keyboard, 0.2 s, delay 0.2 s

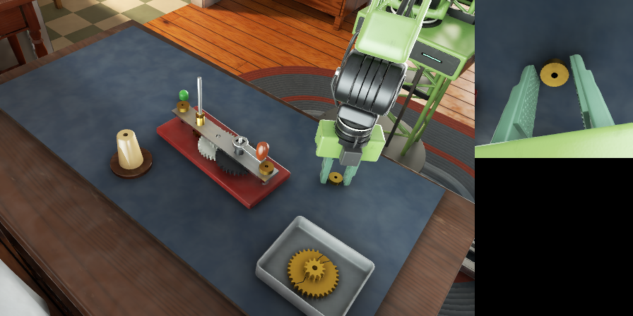R 227 591 505, 0 100 0, 100 0 -8, 35. Camera 606, 4 73 69, 100 -5 0

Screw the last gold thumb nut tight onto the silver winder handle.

> x35
